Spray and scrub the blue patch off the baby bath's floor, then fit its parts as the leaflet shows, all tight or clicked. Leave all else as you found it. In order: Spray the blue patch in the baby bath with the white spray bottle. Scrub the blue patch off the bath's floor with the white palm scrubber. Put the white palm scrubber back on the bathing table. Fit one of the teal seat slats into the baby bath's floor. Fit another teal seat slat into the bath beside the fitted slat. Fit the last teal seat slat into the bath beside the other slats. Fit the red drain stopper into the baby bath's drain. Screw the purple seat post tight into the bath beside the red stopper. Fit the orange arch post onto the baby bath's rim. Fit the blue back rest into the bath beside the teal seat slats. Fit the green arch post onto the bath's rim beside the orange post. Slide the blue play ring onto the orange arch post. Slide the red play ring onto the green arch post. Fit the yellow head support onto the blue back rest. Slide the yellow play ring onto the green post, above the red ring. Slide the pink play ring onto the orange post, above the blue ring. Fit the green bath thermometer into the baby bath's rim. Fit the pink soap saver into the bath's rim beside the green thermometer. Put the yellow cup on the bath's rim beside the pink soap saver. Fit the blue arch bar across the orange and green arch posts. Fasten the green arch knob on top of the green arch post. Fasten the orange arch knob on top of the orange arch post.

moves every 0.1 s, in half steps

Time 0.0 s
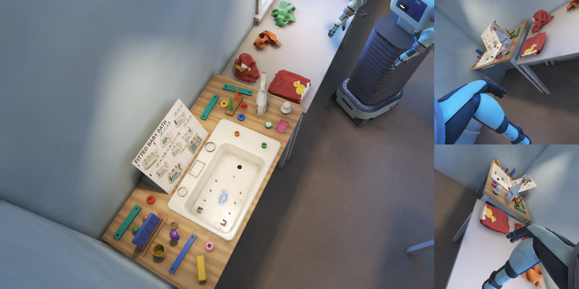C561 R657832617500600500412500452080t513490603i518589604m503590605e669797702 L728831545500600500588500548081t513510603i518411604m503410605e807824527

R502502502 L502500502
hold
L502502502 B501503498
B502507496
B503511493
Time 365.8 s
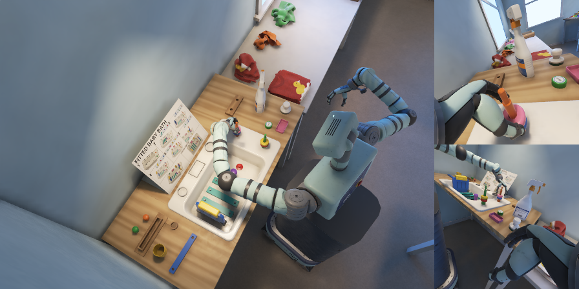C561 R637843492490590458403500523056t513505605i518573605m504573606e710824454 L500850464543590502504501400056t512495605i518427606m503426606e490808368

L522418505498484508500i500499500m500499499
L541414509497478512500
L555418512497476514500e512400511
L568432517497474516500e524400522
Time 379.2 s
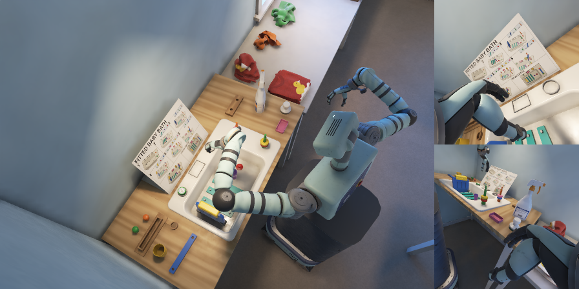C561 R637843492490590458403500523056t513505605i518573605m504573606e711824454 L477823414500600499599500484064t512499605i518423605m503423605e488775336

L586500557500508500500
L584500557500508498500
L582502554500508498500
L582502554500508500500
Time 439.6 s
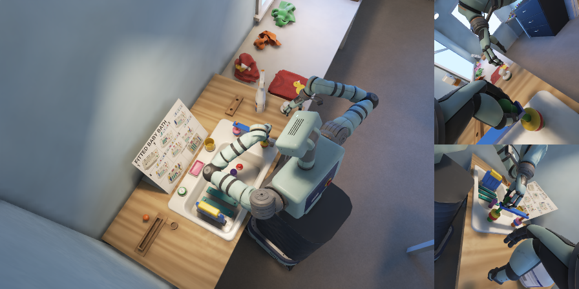C561 R577837476500600500404500470056t513505605i518573605m504573606e666815474 L539839444498600503453502412016t513475604i517447605m503446605e471824385

hold
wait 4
Lt500492498i500506498m500504499
Lt500499500i500501500m500501500
L501500496t500501500i500499500m500499500
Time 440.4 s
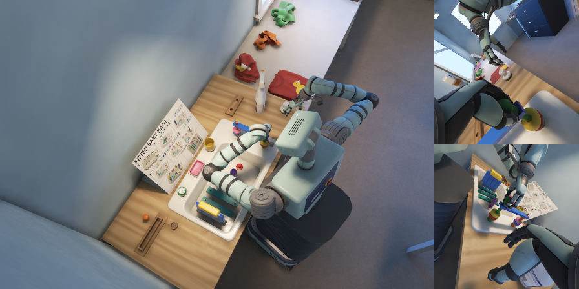C561 R577837476500600500404500470056t513505605i518573605m504573606e666815474 L539839444498600503453502412017t513476605i518447605m503445605e471824385

Lt500502500i500498500m500498500
Lt500502500i500498500m500498500
Lt500502500i500497500m500497500
Lt500507500i500492500m500493500
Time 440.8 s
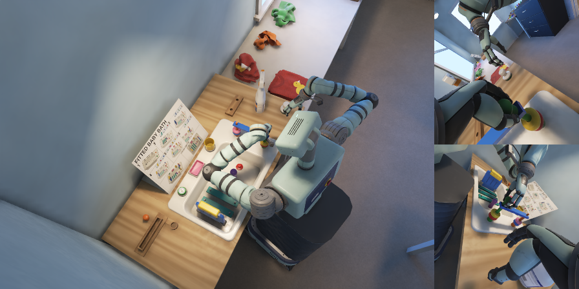C561 R577837476500600500404500470056t513505605i518573605m504573606e666815473 L539839444498600503453502412021t513478605i518444605m503443605e471824385

Lt500507500
Li500494500m500495500
L498498498
L498480498
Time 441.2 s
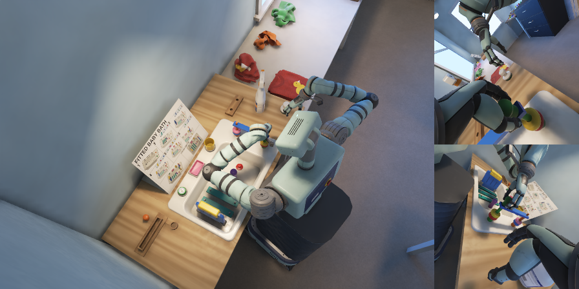C561 R577837476500600500404500470056t513505605i518573605m504573606e666815473 L539838444498600503453502412035t513484605i518437605m503437605e471824385

L500462498t500495500i500503500m500503500
L500458498498500498500t500494500i500505500m500505500
L498464498495500495500i500505500m500505500
L498480498t500495500i500505500m500505500
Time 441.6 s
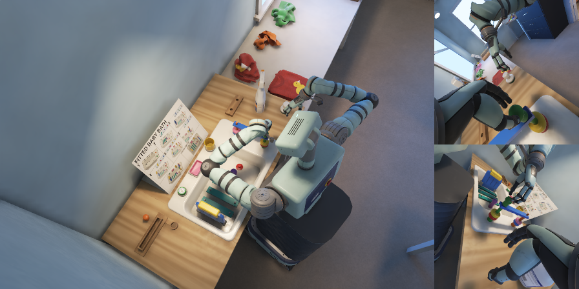C561 R577837476500600500404500471056t513505605i518573605m504573606e666815473 L539829444500600501453501412025t513479605i518441605m503441605e469816387

Lt499495500i500505500m500505500
Lt500499500i500501500m500501500
Lt501485495i500510497m500505498
Lt500499500i500503500m500503500
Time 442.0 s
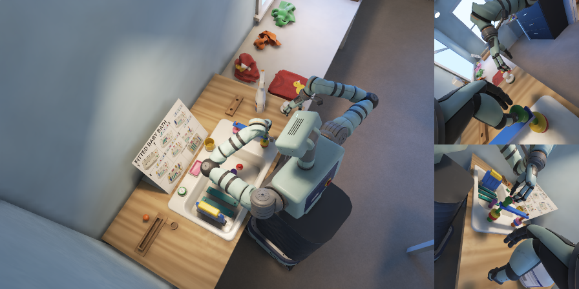C561 R577837476500600500404500470056t513505605i518573605m504573606e666815473 L538829444500600501453501412012t513471603i518448604m503446605e469815387

Lt501485495i499511497m500506498
Lt503474487i499517492m501510496
Lt499505502i500497501m500499501
L501504496t499512504
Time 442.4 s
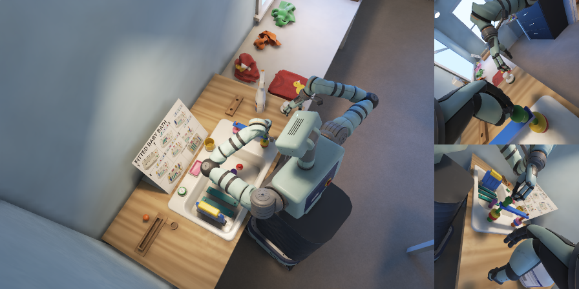C561 R577837476500600500404500471056t513505605i518573605m504573606e666815473 L539829444500600501453501412000t513460600i517454603m504453603e469815387

L501514496
L500522498
L498522498498500500500
L499524496
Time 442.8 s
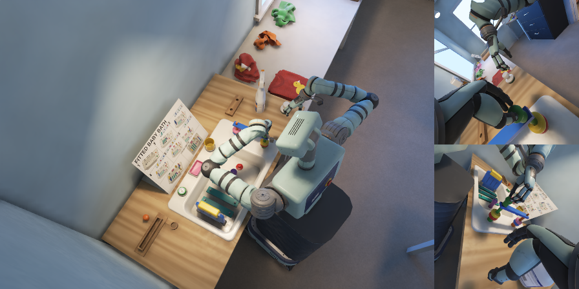C561 R577837476500600500404500471056t513505605i518573605m504573606e666815473 L539831444500600501453501412013t513474604i518447605m503449603e470817387

L499524496t500502500m500497503
L497526495m500496504
L497526495
L499526496m500495505
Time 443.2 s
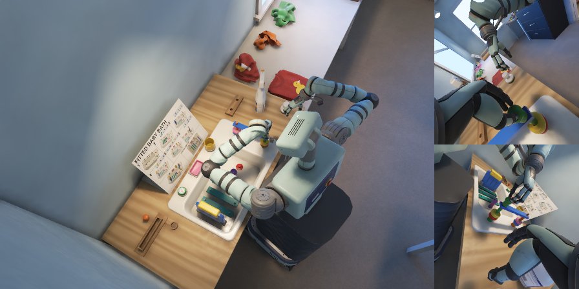C561 R577837476500600500404500471056t513505605i518573605m504573606e666815474 L539831444500600501453501412014t513474604i518447605m503449602e470817387

L497526493t501495499i500505499m500497503
L497526493t501493498
Lt500495499
Lm500498503
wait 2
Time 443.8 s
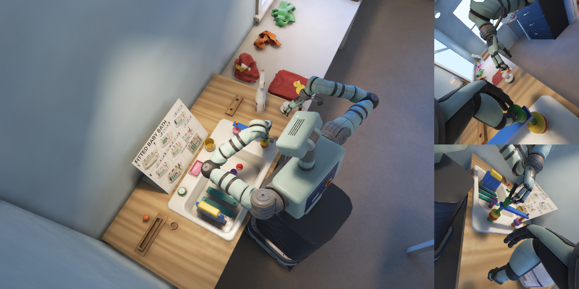C561 R577837476500600500404500470056t513505605i518573605m504573606e666815474 L539831444500600501453501412013t513473604i518448605m503448602e469817386

L499514496t500498499i500502499m500499501
L497498495t500499500i500501500m500501500
L488478491t500501500i500499500m500499500
L475462482500496500500t500503500i500498500m500498499
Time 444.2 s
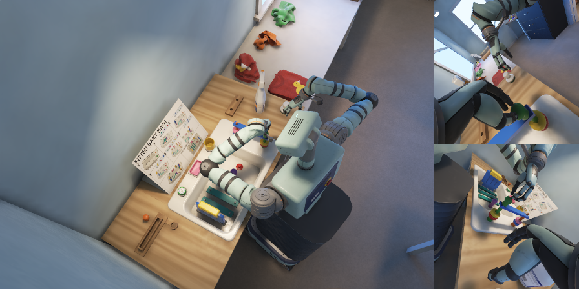C561 R577837477500600500404500470056t513505605i518573605m504573606e666815474 L537828443500600500453500412013t513473603i518448605m503448602e468814386

L451476463500490500500t500508501i500491500m500492502
L427500448500486500500t500514501i500486500m500485503e454504427
L415514441500484500500t500514501i500487500m500486503e454518410
L411520440498482500500m500492501e457516403
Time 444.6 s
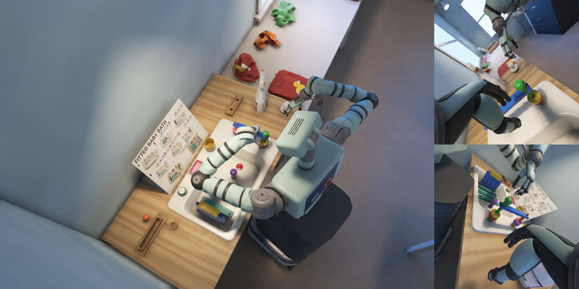C561 R577837476500600500404500470056t513505605i518573605m504573606e666815473 L521827432501600501463501407039t513486604i518434605m503434605e459814371

L411520440498482502500e465514396
L413520440498484502500e474514392
L413520440500484502500e483512388
L413520440500482502500e490510385
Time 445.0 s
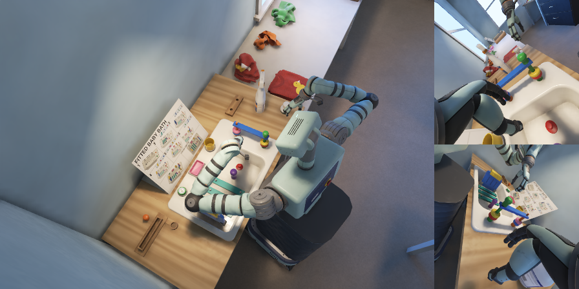C561 R577837476500600500404500470056t513505605i518573605m504573606e667815473 L501831420500600501476501403044t512489605i518432605m503433605e453818347

L413520440498482500500e499506389
L410520442498482500500e509506391
L410520442500484502500e518502397
L413520440500484502500e523498403
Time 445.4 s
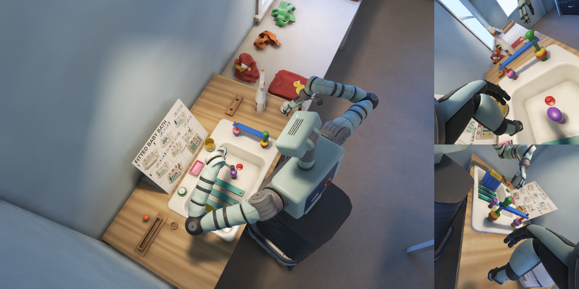C561 R577837476500600500404500470056t513505605i518573605m504573606e667815473 L481835407500600501488501401044t513489605i518432605m503433605e455820322

L413520440498482502500e526496409
L411520440498482502500e529496420
L411520440500482502500e533498431
L412520442500482502500e531500441
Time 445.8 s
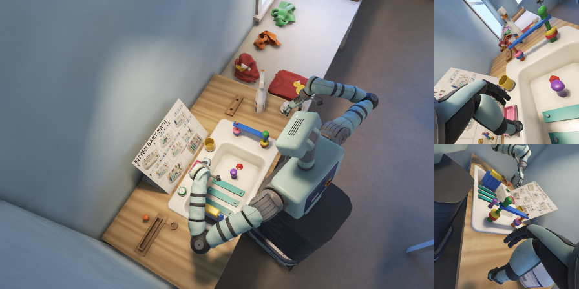C561 R577836476500600500404500470056t513505605i518573605m504573606e666815473 L462839394500600500502500400044t513489605i518432605m503433605e462820304

L412520442498482502500e527498451
L413520440498482502500e525504460
L411520440500484502500
L412520442500484502500
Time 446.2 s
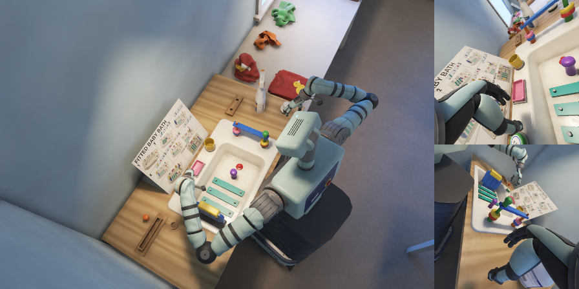C561 R577837476500600500404500471056t513505605i518573605m504573606e666815473 L442843382500600500514500401044t513489605i518432605m503433605e468821294

L411520440498482502500
L411520440498482502500e510510492
L411520440500482502500e504510499
L413520440500482502500e502508500
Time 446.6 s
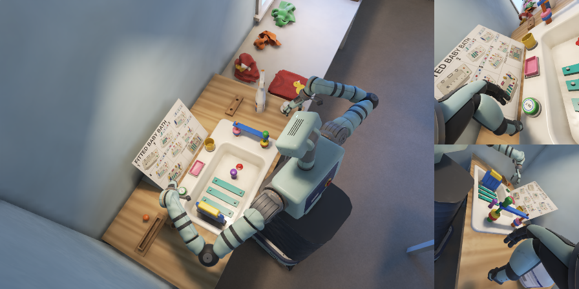C561 R577837476500600500404500470056t513505605i518573605m504573606e666815473 L422846369500600500527500404044t513489605i518432605m503433605e470823292

L412520442500482502500e496508509
L412518442498482502500e491504514
L413520440498482502500e488502518
L413520440500482502500e482502525
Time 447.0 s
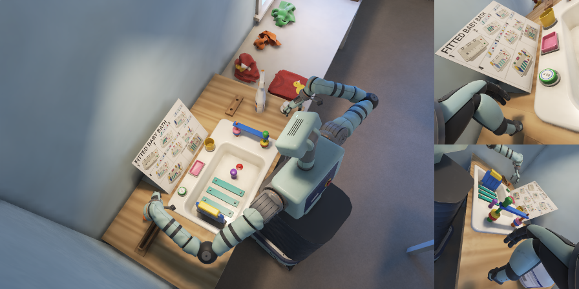C561 R576837476500600500404500471056t513505605i518573605m504573606e666815473 L402850356501600500539500408044t513489605i518432605m503433605e468824295

L413520440500482502500e479500532
L414520443498482502500e475496540
L425518449498484502500
L441514459498486502500
